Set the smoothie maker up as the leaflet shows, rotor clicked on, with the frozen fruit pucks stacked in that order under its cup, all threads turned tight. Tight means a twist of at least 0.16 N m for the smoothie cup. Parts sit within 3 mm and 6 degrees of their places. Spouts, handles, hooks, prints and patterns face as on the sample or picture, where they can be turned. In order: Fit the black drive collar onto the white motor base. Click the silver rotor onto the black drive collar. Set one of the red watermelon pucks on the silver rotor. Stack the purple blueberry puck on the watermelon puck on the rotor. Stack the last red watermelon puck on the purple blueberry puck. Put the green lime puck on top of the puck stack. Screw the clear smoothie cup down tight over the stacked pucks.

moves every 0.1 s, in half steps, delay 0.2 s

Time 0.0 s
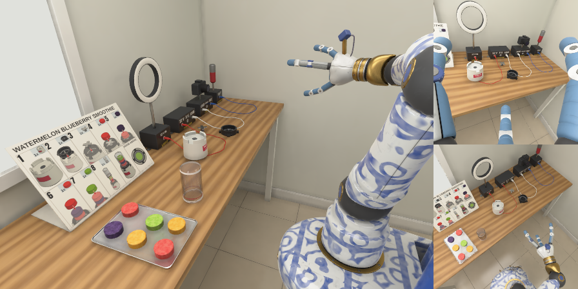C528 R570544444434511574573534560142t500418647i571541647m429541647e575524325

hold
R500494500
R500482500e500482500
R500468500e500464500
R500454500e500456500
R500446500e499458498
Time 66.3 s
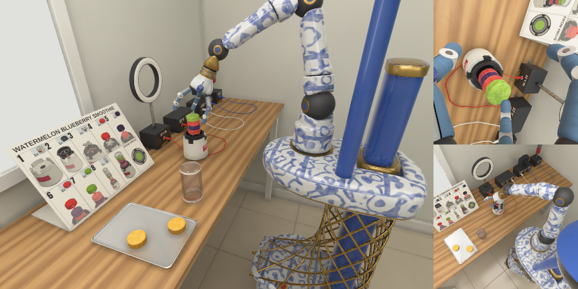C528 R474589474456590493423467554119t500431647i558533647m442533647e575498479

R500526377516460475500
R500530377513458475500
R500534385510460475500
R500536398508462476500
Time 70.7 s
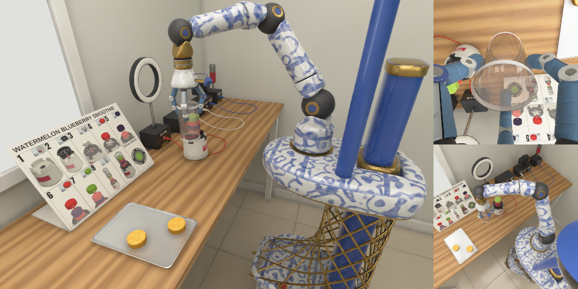C528 R475577449499600500414499450063t500459646i534519646m467519646e548510483

R496464597501470499500
R496470600501468499500
R496474600501468499500e502518541
R496482597500468500500
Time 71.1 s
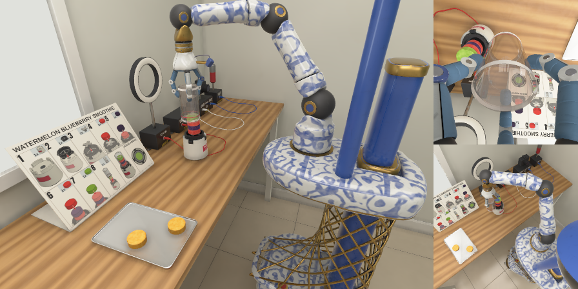C528 R474567473500600500430500429063t500459646i534520646m467519646e553511492

R496492592500468500500
R496508571501470499500
R497522545501476499500
R499526523500486500500
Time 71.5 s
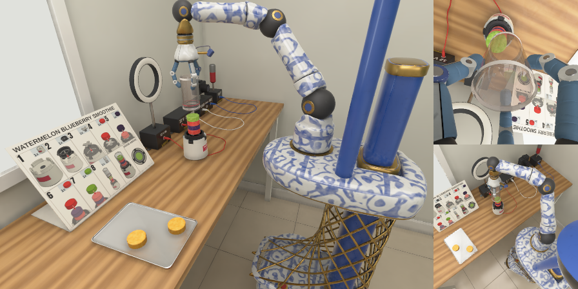C528 R473565491500600499446500416063t500459646i534520646m467519646e553514499

R501524507
hold
R500504497
hold
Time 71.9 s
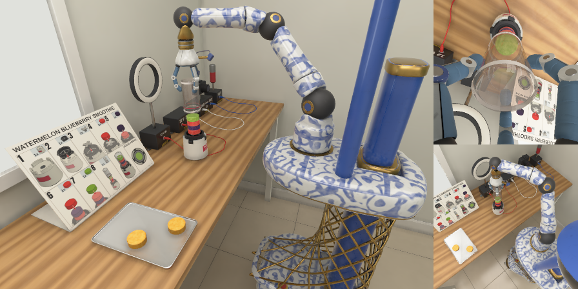C528 R473570495500600499454500411063t500459646i534520646m467519646e553517503

R500498500i459478478m542478477
R500500500
R501510499
R503520497
R501534499
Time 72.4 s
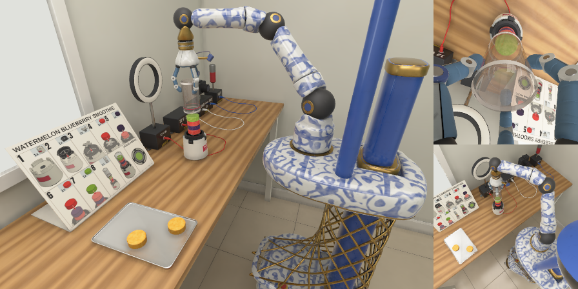C528 R472571495500600500454500411063t500459646i534520646m467519646e553517503

R500548500
R500554500e499514517
R503554500e498516518
R503552500
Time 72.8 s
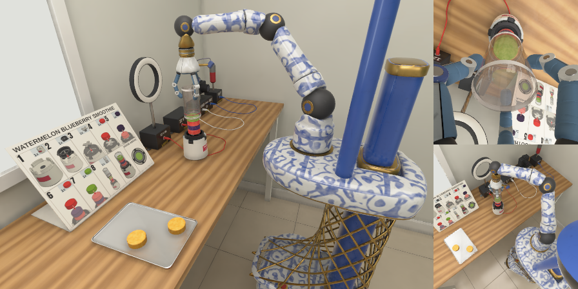C528 R473578495500600500454500411063t500459646i534520646m467519646e554517505

R500548500
R500538500
R500524500
R501510499
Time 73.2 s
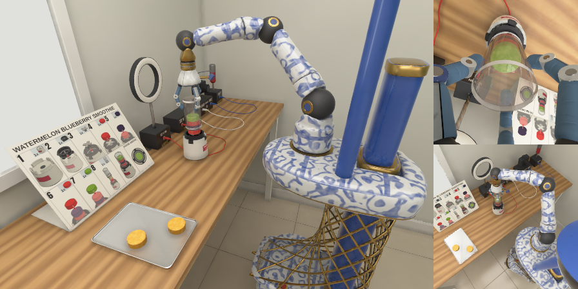C528 R473591495500600500454500411063t500459646i534520646m467519646e553521508

hold
hold
R500506500
R500514500
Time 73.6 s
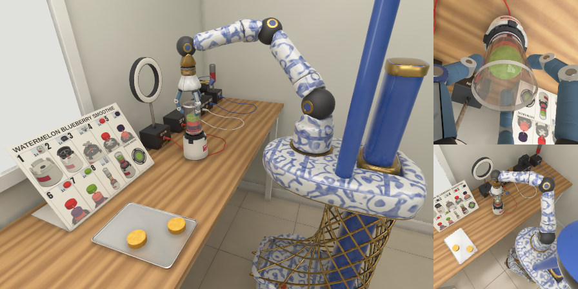C528 R473593495500600500454500411063t500459646i534520646m467519646e553521508

R500520500
R500520500
R500518500
R500516500500506500500i458479478m542478477
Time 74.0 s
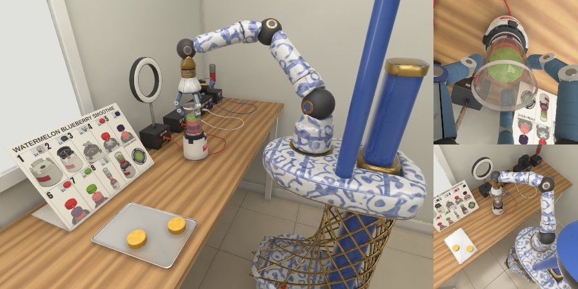C528 R473596495500600500454500411063t500459646i534520646m467519646e552522509

R500510500500544500500
R499506501503584500500e497486481
R499506501501602499500
R499506501500606500500
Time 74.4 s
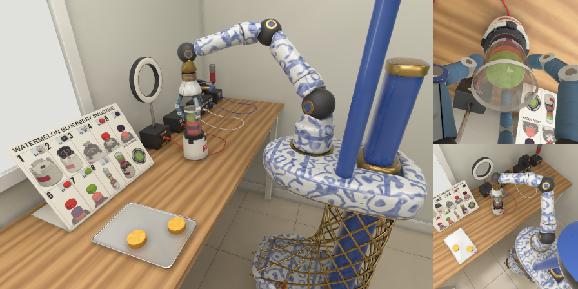C528 R473599495500600500442500418063t500459646i534520646m467520646e552522508

R500506500500608500500
R500506500501608501500e496484474
R499506499500606500500m541479478
R499506499500608500500
